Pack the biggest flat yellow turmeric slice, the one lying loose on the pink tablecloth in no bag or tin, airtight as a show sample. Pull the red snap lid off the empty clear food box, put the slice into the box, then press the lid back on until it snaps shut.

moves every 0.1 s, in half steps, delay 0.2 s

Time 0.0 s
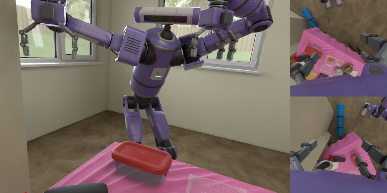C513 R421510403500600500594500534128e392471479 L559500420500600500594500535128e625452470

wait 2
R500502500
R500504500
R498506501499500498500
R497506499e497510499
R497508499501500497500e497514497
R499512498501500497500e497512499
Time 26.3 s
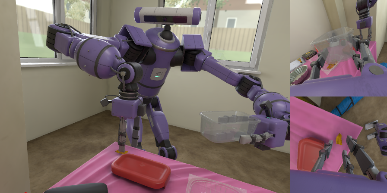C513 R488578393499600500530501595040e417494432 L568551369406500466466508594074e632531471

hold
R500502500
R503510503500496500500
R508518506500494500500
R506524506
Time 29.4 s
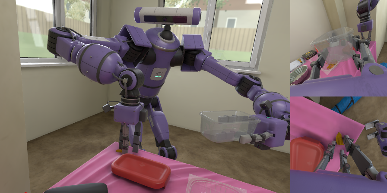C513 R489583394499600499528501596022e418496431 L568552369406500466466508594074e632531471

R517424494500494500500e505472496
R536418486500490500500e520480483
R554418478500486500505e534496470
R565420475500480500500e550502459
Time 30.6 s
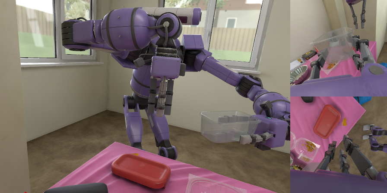C513 R514543385499600499502501600018e437491417 L568551369406500466466508594074e632531471

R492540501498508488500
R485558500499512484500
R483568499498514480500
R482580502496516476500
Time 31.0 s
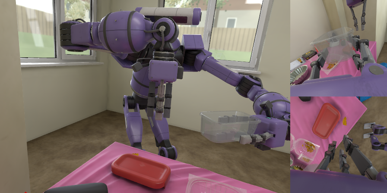C513 R513548385505600499506501600018e432493420 L568551369406500466466508594074e632531471

R482588502496518474500
R484586501498516473500
R487578500498514475500
R494566500498510486500e480510517
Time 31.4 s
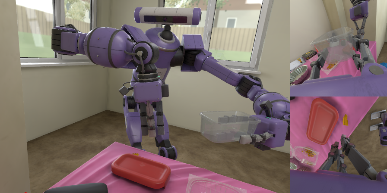C513 R509566385522598495518501598003e421497428 L568551369406500466466508594074e632531471

R498556501e500512500
R500540500
R498526501 L502500499
R491512505
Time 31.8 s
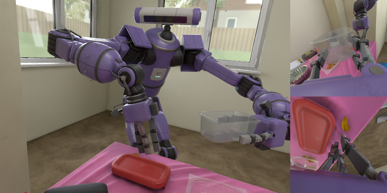C513 R508580385530595493524500597003e419500430 L567552369406500466466508594074e632531471

R482504510
R473504513
R465504515
R461504517
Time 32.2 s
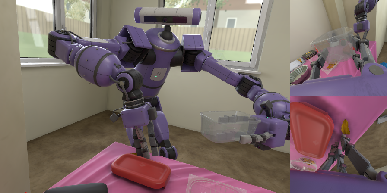C513 R506582386530595492524500597003e417498432 L568551369406500466466508594074e632531471

R460506519
R468506517
R473502513
R482490508502500506500
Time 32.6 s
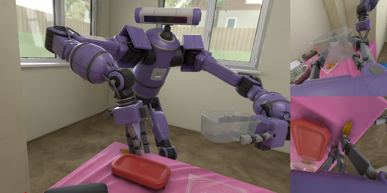C513 R499582390530595492524500597003e412494437 L568551369406500466466508594074e632531471

R489476504503500510515
R491470505504500520500
R482476510508500531535
R475488512509500535500
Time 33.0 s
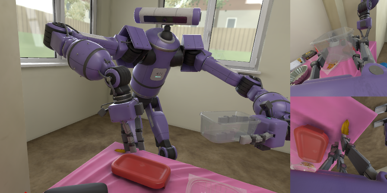C513 R495578391525597494524500597003e412492437 L568552369406500466466508594074e632531471

R473498513509500533500
R482500508505500522500
hold
hold
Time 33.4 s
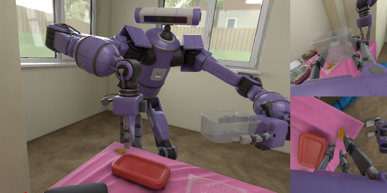C513 R490576394502600500524500597038e417494432 L568552369406500466466508594074e632531471

hold
hold
hold
R495516504500504500496
R492530507500506500500
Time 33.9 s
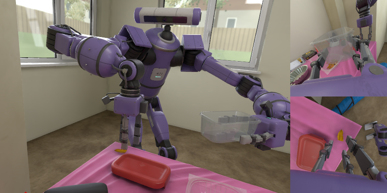C513 R489576394500600500524500597038e417494432 L568552369406500466466508594074e632531471

R493534504500504500500
R498530501
R500524500
R500516500
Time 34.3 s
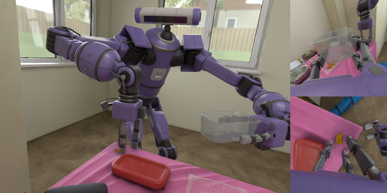C513 R488583395500600500527500596034e417497432 L568552369406500466466508594074e632531471

R500510500500500500490
R500510500500500500484
hold
hold
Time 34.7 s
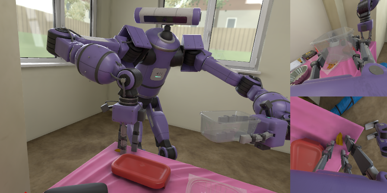C513 R488584395500600500527500596022e417497432 L568551369406500466466508594074e632531471

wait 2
R498498501
R498484501
R499462498
R505442496
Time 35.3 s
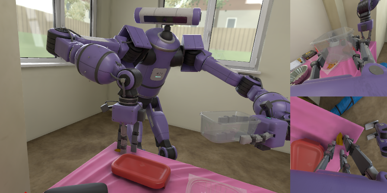C513 R488583395500600500527500596021e416497432 L568552369406500466466507594074e632531471

R516430491500498500500
R527422481500494500500e518480484
R541420470501488502500 L500500500
R550420465501482502500
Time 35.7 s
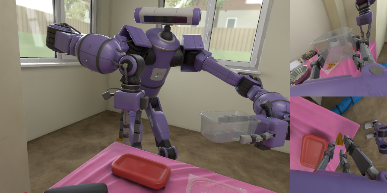C513 R491568393500600499525501597021e418492431 L568552369406500466466508594074e632531471

R555420463500480500500
R555420461500480500500
R553422462500480500500 L500500500
R555422463500480500500
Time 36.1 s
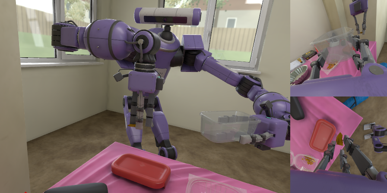C513 R503550385500600500511500599021e428492423 L568551369406500466466508594074e632531472

R559426462498480501500e569486461
R566430464498480501500e572480464
R576442467498480501500
R584454469498480501500
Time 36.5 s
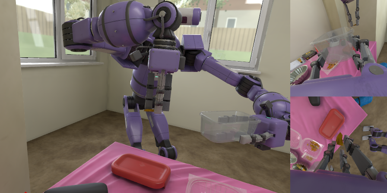C513 R516534377500600500495500600021e443490414 L568551369406500466466508594074e632531471

R593468474498480501500e590478473
R598478479499480498500e592472479
R601488482497480499500e594482485
R602500484497480499500 Le500500500
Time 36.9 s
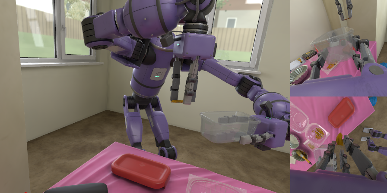C513 R535526371499600500480499598021e463485408 L568552369406500466466508594074e631531471

R602510484497482499500
R594524486500486500500
R568544489497492499500
R534574495e520530498
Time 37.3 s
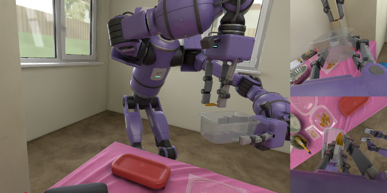C513 R557527367499600501467499594021e486486406 L568552369406500466466508594074e632531471

R510580497e495534497
R502570499
R500550500
R498536501
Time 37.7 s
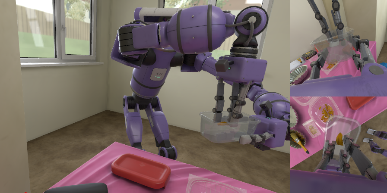C513 R562542367500600499466500594021e488492406 L568551369406500466466508594074e632531472

R498516501
R500506500
hold
hold
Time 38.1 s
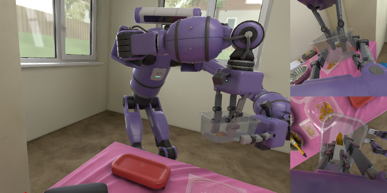C513 R562547367500600499466501594021e488495406 L568551369406500466466508594074e632531471

R500500500500500500510
R500500500500500500507
hold
hold
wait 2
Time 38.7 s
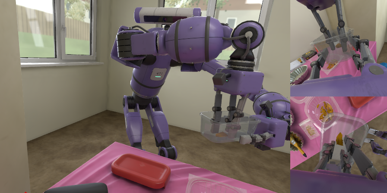C513 R562547367500600499466501594028e488495406 L568552369406500466466508594074e632531471

R500496500
R500478500
R500454500
R498430501
R492420501500502500540
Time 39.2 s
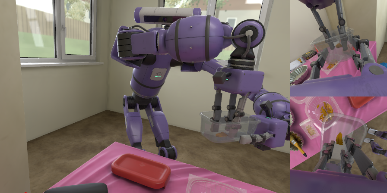C513 R562544367500600499466501594028e488493406 L568552369406500466466508594074e632531471

R464426499500508500540e473460502
R432444499500516500540e445468499
R406470497502524499540e416486502
R394496498503528501540e407504505 L498502501
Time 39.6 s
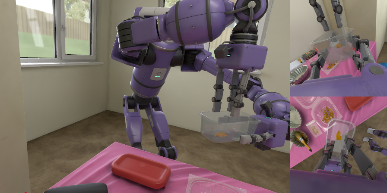C513 R557527367500600499470501595037e482485406 L568551369406500466466508594074e631530471

R392498497500528500540e402502510
R392502499502528499540e406500515
R392504497502528499540e410500521
R394514496501528502529e412504526
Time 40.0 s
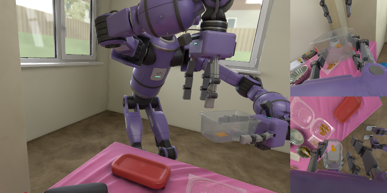C513 R534526366500600499490501600082e461485409 L568551369406500466466508594074e632531471

R401534498501530502500e419506528
R411552499502530499500
R430574499502528499500
R453592498501528502500
